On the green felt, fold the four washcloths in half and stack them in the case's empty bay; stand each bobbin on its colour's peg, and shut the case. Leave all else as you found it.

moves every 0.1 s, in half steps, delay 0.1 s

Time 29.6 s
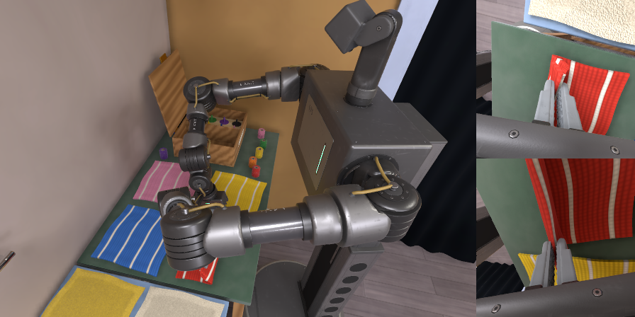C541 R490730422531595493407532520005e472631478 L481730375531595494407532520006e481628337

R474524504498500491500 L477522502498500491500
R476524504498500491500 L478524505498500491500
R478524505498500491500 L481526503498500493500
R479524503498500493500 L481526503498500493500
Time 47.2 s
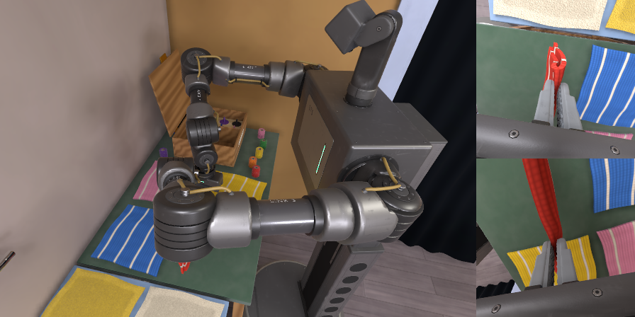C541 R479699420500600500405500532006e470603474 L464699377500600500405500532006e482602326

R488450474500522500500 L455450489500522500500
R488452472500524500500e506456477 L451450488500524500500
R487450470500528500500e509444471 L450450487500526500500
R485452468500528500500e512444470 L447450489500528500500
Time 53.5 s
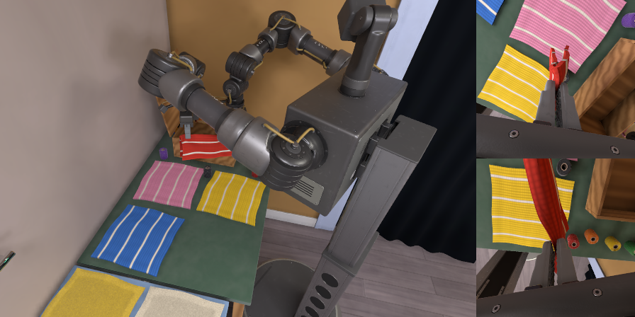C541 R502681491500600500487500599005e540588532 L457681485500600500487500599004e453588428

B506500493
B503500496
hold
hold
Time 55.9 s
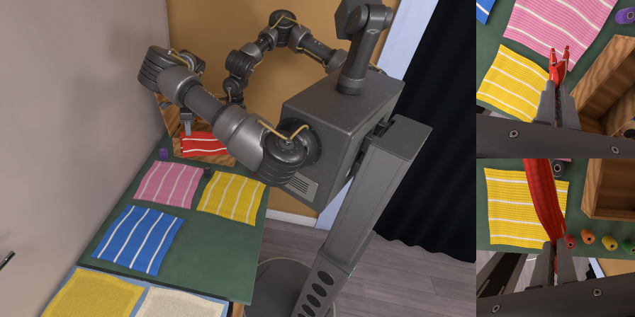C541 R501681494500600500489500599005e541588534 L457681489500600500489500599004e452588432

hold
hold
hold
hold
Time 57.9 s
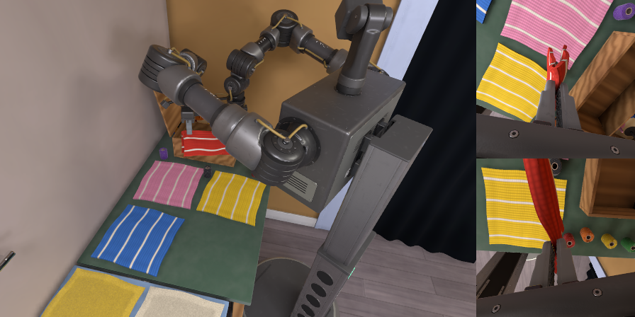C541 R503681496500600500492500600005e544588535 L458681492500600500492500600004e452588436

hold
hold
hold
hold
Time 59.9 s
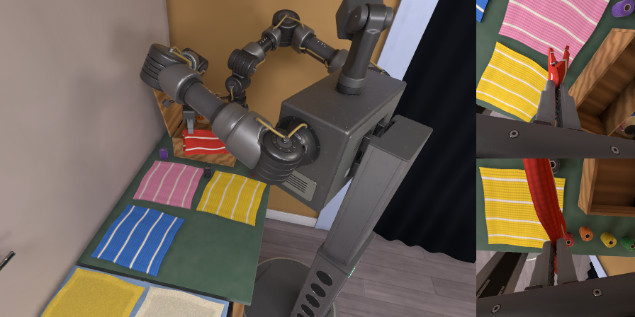C541 R504681496500600500492500600005e544588535 L459681493500600500492500600004e452588436

hold
hold
hold
hold
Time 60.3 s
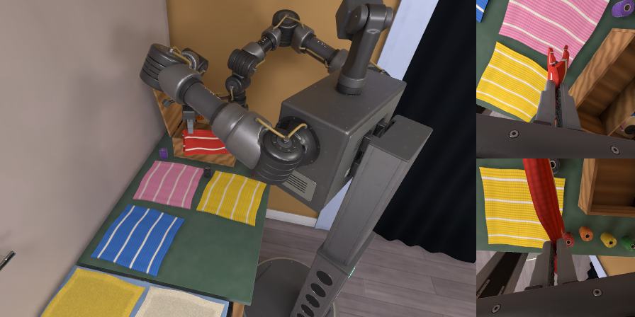C541 R504681496500600500492500600005e544588535 L459681493500600500492500600004e452588436

hold
hold
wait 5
B495500500
B482500500
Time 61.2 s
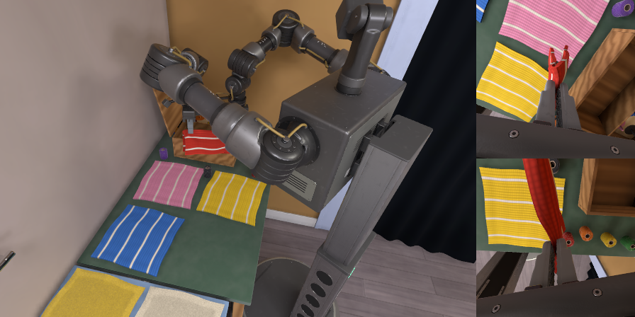C541 R504681496500600500492500600005e545588535 L459681493500600500492500600004e453588436

B467500500
B462500500
B467500500
B482500500
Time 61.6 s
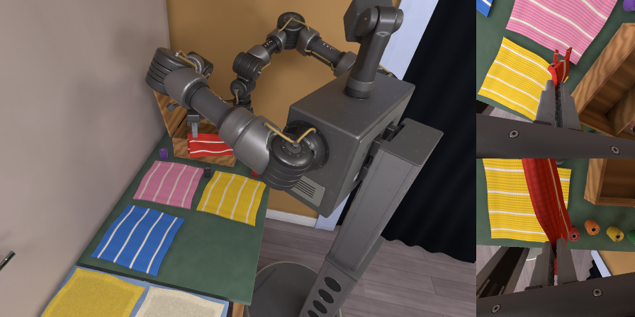C541 R510681490501600500492500600005e552588528 L466682487500600499492501600004e460588429

B495500493
B501500479
B501500462
R503500505 L505500505 B501500447
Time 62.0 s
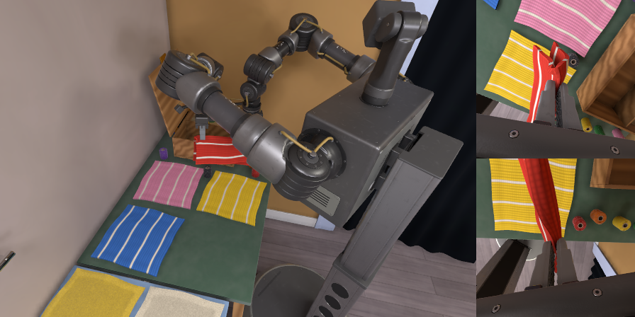C541 R516681489501600500496500600005e562588526 L471681487500600500495500600004e465589432

B500500436
R516492494 B499500428
R507498498 L504496499 B499500425
B500500426
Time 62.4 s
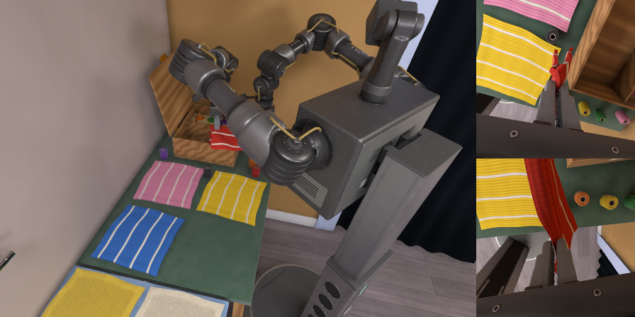C541 R536680500500600500514500599005e586588530 L491680507499600500514500599004e473588456

B501500430
B501500440
B500500453
B499500467
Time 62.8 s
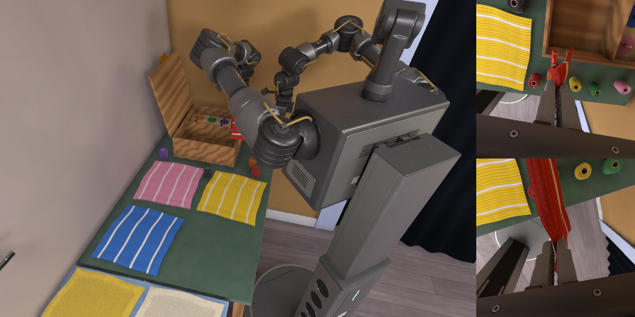C541 R554681511500600500532500595005e609588530 L511681526500600500532500595004e484589477

L497498495 B500500484
R493500496 L491500496
R492500500
hold
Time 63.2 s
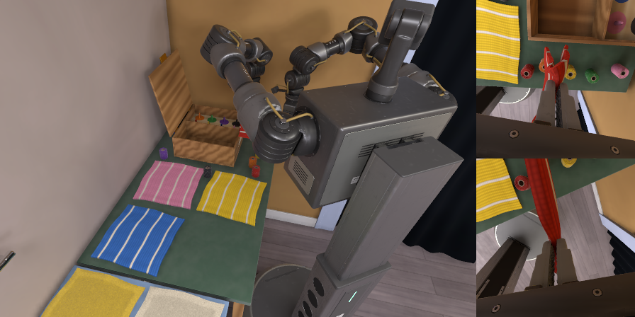C541 R559681512500600500536500593005e612588529 L517681528500600500536500593004e486588480

hold
hold
L504498499
hold
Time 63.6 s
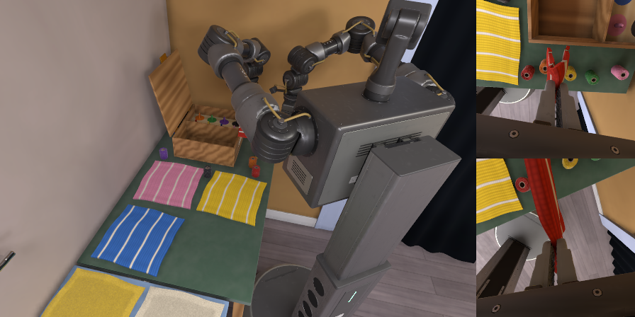C541 R559680512500600500536500593005e612588529 L517680528500600500536500593004e486588480

hold
hold
hold
hold
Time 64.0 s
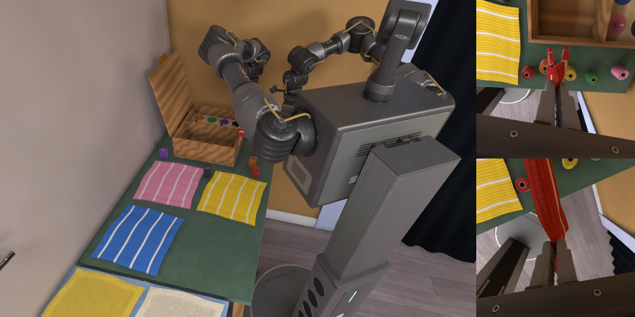C541 R558681512500600500536500593005e612588529 L516681528500600500536500593004e486588480

hold
hold
hold
hold
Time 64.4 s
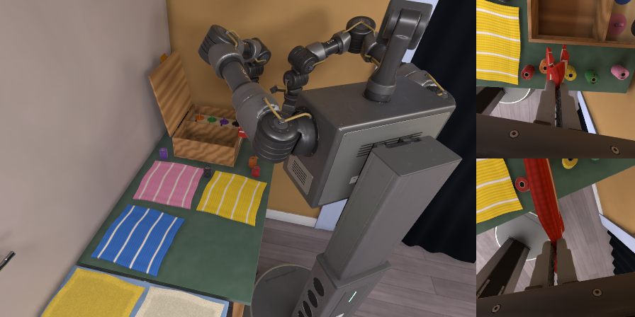C541 R558681512500600500536500593005e612588529 L517681528500600500536500593004e486588480

hold
hold
hold
hold
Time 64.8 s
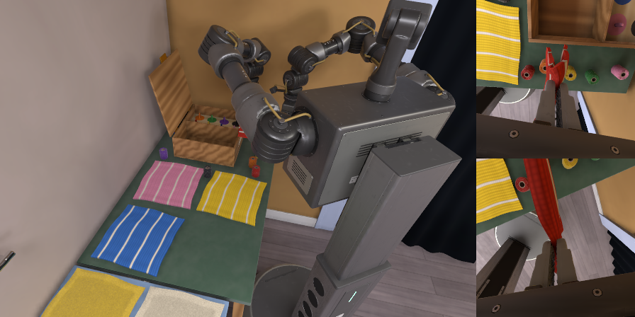C541 R558681512500600500536500593005e612588529 L517681528500600500536500593004e486588480

hold
hold
hold
hold
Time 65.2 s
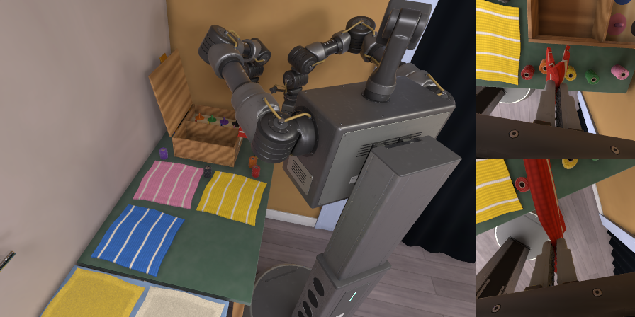C541 R558681512500600500536500593005e612588529 L516681528500600500536500593004e486588480

hold
hold
hold
hold
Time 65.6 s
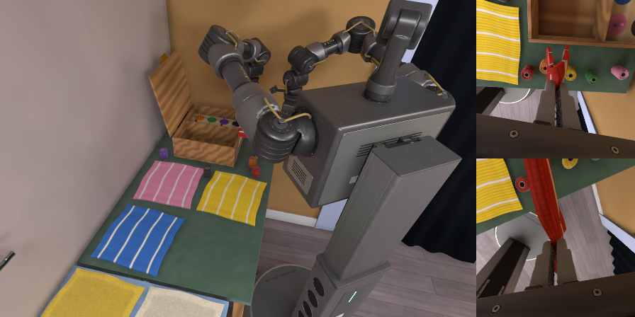C541 R558681512500600500536500593005e612588529 L516681528500600500536500593004e486588480

hold
hold
hold
B500500507
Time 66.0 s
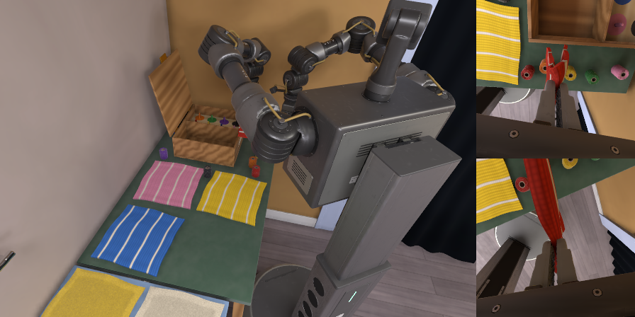C541 R558681512500600500536500593005e612588529 L517681528500600500536500593004e486588480

B500500523
B500500543
R495500497 L493500496 B500500554
B500500555
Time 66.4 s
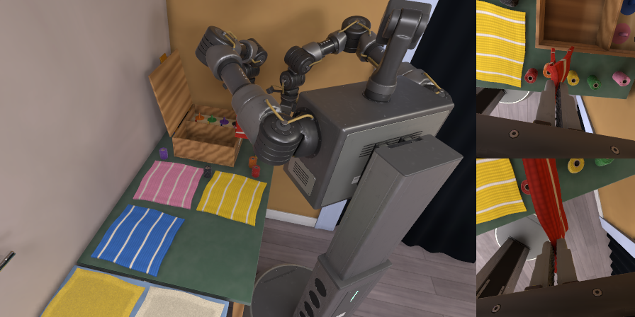C541 R551681509500600500529500596005e600588530 L508681522499600500529500596004e479588469

B500500545
B500500527
L509498504 B504500508
B513500499
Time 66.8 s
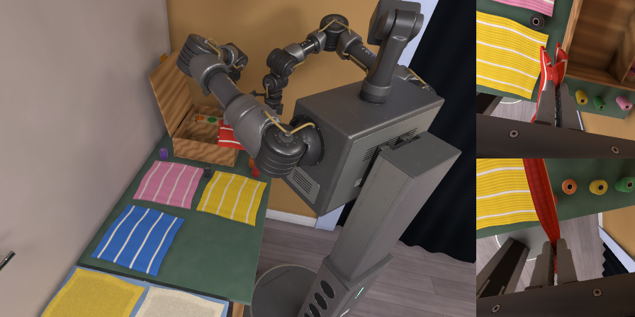C541 R538681503500600500518500598005e588588530 L493681511500600500519500598004e473588459

R505500505 B526500498
B539500499
B550500499
B558500499
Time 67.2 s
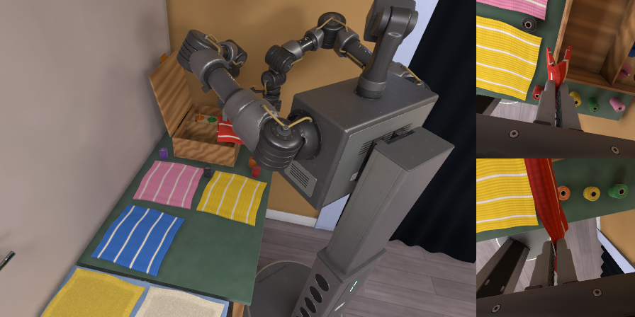C541 R535680511500600500519500598005e584588538 L491680519499600500519500598004e469588467

B561500499
L504498501 B564500499
B562500500
L500500500500498500500 B556500500
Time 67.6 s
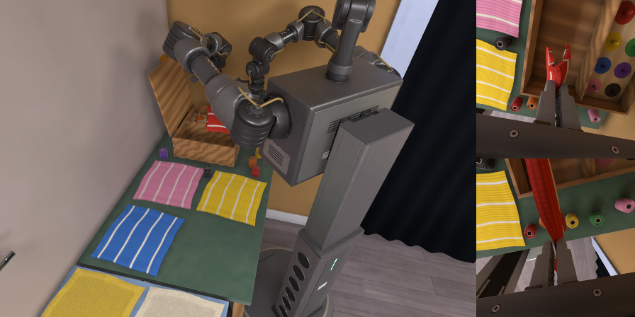C541 R520681535500600500519500598005e568588564 L476681544500600500519500598004e453588493

B548500500
R501498496 B537500500
B525500500
hold
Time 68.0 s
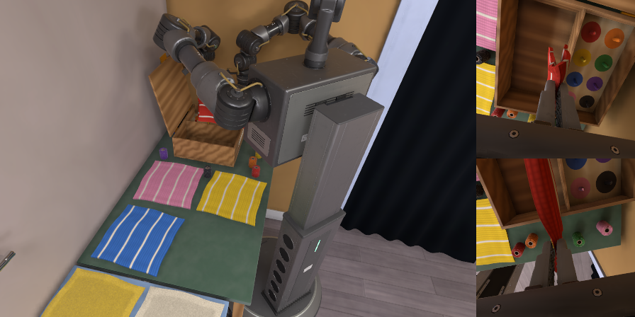C541 R509681551500600500519500598005e559588578 L465681560500600499519500598004e444589507

hold
hold
hold
hold
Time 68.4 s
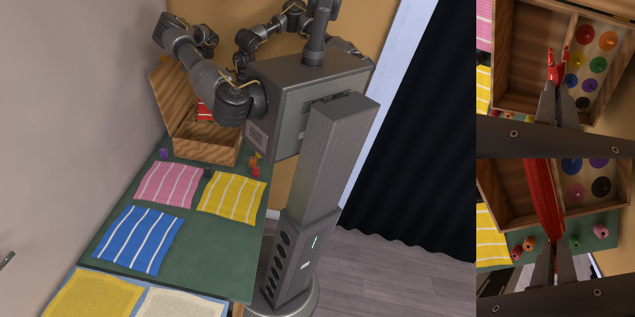C541 R510680551500600500519500598005e559588579 L466680560500600500519500598004e444588507

hold
hold
hold
hold
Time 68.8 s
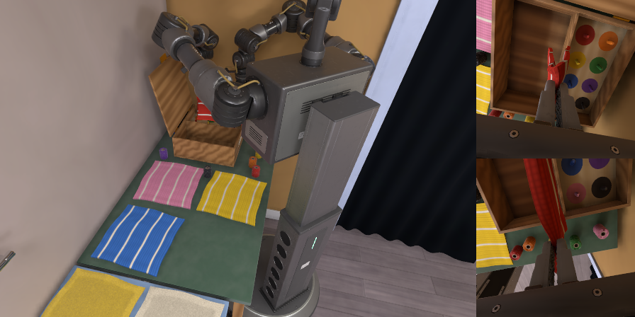C541 R509681552500600500519500598005e559588579 L465681561500600500519500598004e444589507

hold
hold
hold
hold
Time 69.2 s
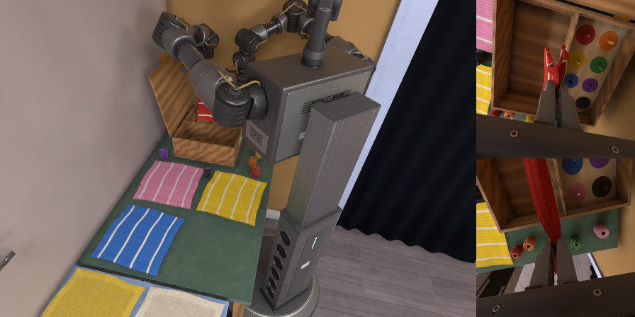C541 R509681552500600500519500598005e559588579 L465681561500600500519500598004e444588507

hold
hold
hold
hold
